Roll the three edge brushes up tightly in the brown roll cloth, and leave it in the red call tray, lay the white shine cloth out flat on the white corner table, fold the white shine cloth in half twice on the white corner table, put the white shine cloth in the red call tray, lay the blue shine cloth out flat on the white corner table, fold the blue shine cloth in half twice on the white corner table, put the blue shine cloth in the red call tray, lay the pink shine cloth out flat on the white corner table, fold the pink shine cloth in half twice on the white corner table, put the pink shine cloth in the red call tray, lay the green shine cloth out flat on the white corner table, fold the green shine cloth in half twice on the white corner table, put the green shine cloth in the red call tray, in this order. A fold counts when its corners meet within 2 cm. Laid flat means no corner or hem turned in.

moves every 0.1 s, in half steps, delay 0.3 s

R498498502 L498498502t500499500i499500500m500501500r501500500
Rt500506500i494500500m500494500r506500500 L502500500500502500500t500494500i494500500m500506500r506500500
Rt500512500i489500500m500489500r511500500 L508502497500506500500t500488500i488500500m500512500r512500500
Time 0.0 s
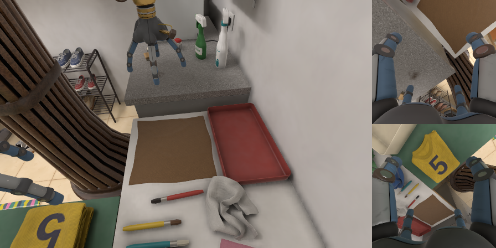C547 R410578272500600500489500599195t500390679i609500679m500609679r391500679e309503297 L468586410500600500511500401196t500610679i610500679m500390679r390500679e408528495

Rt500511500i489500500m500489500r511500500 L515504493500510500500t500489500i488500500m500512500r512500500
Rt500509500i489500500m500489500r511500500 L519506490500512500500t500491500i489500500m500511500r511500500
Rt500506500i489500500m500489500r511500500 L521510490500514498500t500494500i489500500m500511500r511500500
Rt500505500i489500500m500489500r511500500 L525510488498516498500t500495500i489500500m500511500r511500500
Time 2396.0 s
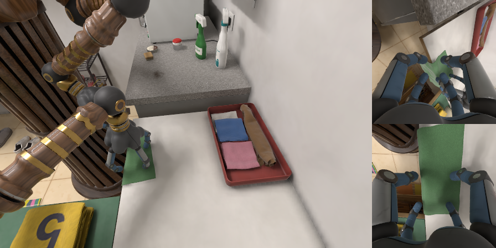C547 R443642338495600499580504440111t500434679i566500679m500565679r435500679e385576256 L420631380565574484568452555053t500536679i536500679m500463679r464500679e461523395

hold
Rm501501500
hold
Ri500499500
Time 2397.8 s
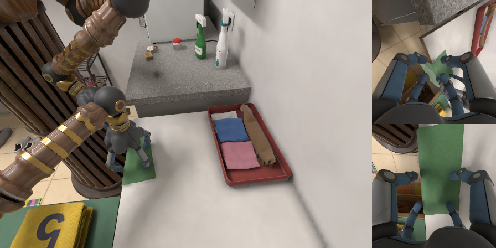C547 R444642338495600500579504439110t500434679i566499679m499564679r435500679e385576256 L420631380565574484568452555053t500536679i536500679m500463679r464500679e461523395

R512502503m503505501
R514502505
R514504505m502506501
R514504503500500504500i501500500
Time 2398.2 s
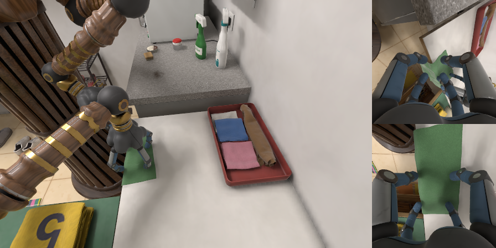C547 R446642339494600499579504439110t500434679i565500679m499564679r435500679e387576257 L420631380565574484568452555053t500536679i536500679m500463679r464500679e461523395

R514504503
R514504503m502506501
R514504503
R516504505m503506501
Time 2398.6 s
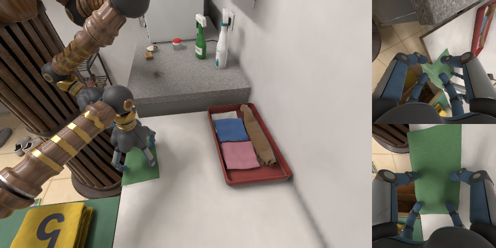C547 R449642339493600499579505439110t500434679i565500679m500564679r435500679e390576259 L420631380565574484568452555053t500536679i536500679m500463679r464500679e461523395

R516504505i501501501m503506501
R514504503m503506501e510498505
R512504503e510496505
R512504505i502501500
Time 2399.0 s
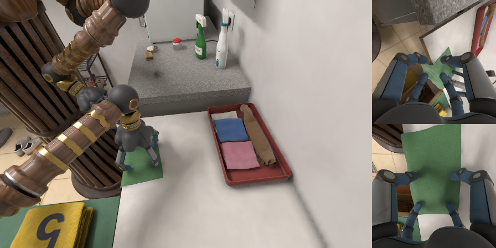C547 R452642339493600499579505439111t500434679i565500679m500565679r435500679e393576260 L420631380565574484568452555053t500536679i536500679m500463679r464500679e461523395

R514504505
R514504505m501505500
R512504505
R512504505m501504500
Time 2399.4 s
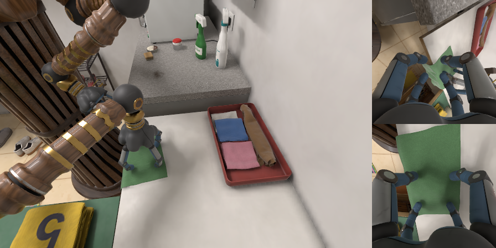C547 R455642340493600499579505439113t500434679i565500679m501567679r435500679e395575261 L420631380565574484568452555053t500536679i536500679m500463679r464500679e461523395

R513504507m501503501
R515504507
R515504507m501502501
R513504507m501502501
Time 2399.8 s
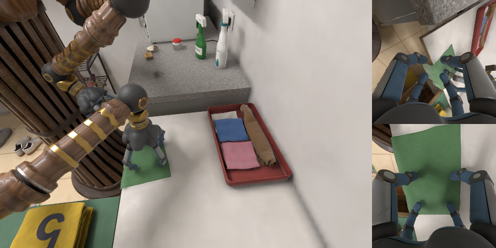C547 R458642340493600499579505439114t500434679i566500679m501568678r435500679e397575262 L420631380565574484568452555053t500536679i536500679m500463679r464500679e461523395

R513504507m501502501
R513504509m501501501
R513504509
R513504509m502502501
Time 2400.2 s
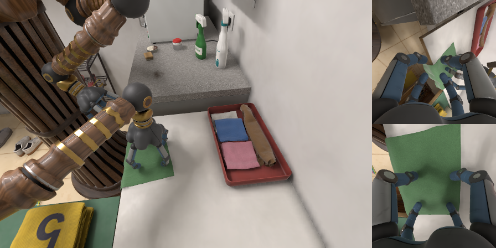C547 R461642341493600499579505439113t500434679i566500679m500567679r435500679e399575263 L420631380565574484568452555053t500536679i536500679m500463679r464500679e461523395

R513506509m503502501
R513506509
R513504509
R513504509m504503501
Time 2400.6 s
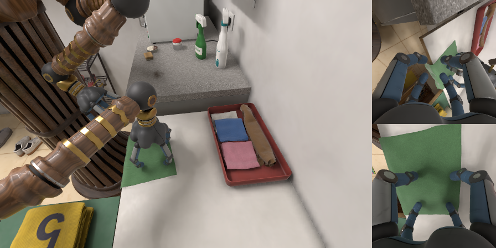C547 R464642343493600499579505439112t500434679i566500679m499566679r435500679e402575265 L420631380565574484568452555053t500536679i536500679m500463679r464500679e461523395

R513506507
R511506507
R511506509i502501501
R513506509e515496509
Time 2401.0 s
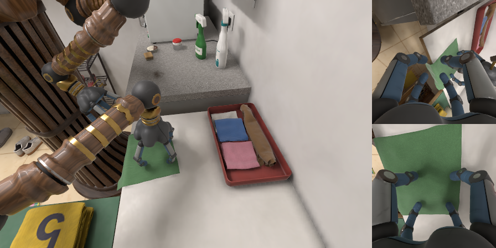C547 R467642344493600499579505439111t500434679i566500679m499565679r435500679e404575267 L420631380565574484568452555053t500536679i536500679m500463679r464500679e461523395

R513506509m504504501
R513506509
R511506511
R511506511i504500501m502505501
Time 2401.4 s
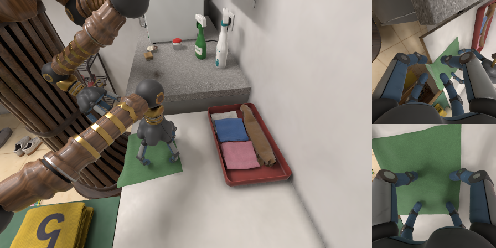C547 R470642345493600499579505439111t500434679i565500679m500565679r435500679e407574268 L420631380565574484568452555053t500536679i536500679m500463679r464500679e461523395

R513506511
R513506511
R511506511
R511506511i503501500
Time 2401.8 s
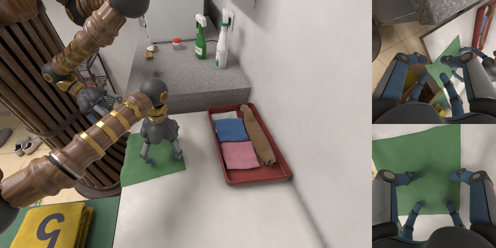C547 R472642347493600499579505439112t500434679i565500679m501566679r435500679e409574270 L420631380565574484568452555053t500536679i536500679m500463679r464500679e461523395

R511506509
R509506509i503501500m501503500
R509506509
R507506509m501502500
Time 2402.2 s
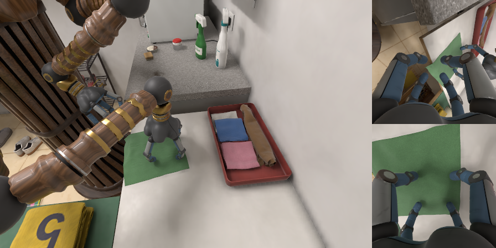C547 R475642348493600499579505439113t500434679i566500679m501567679r435500679e411574272 L420631380565574484568452555053t500536679i536500679m500463679r464500679e461523395

R507506507
R504506506m502501501
R502506506m502501501
hold
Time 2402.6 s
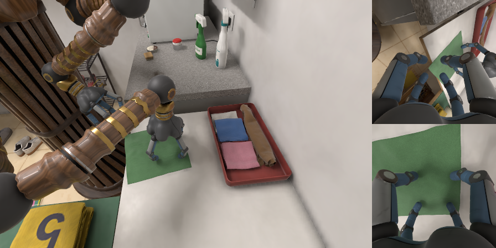C547 R477642350493600499579505439113t500434679i566500679m500567679r435500679e413574273 L420631380565574484568452555053t500536679i536500679m500463679r464500679e461523395

Rm502501501
hold
Rm502500501
Ri502500500
